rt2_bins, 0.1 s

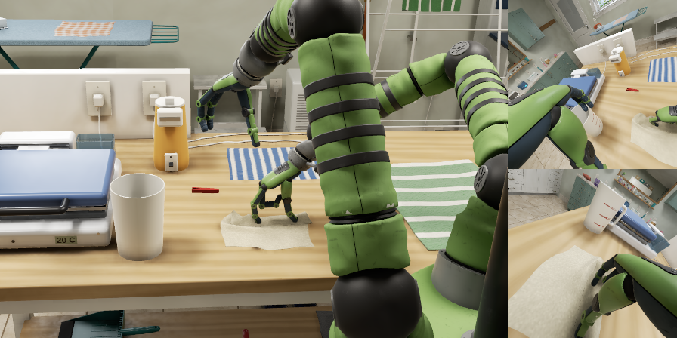R 639 -312 17, -1 0 -100, 68 73 -1, 51, tips 15 -6 144, 16 87 144, 6 34 81. L 627 -115 315, 0 0 -100, -100 0 0, 118, tips 15 27 141, 23 -110 144, 6 -110 144. Camera -303 963 923, 56 -70 -44, -77 -64 3

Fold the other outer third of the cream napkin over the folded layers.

0 127 129 138 127 127 126 172 128 133 129 128 123 128 128 128 128 128 128 128 128 128 128 0 128 128 128 128 128 128 128 128 128
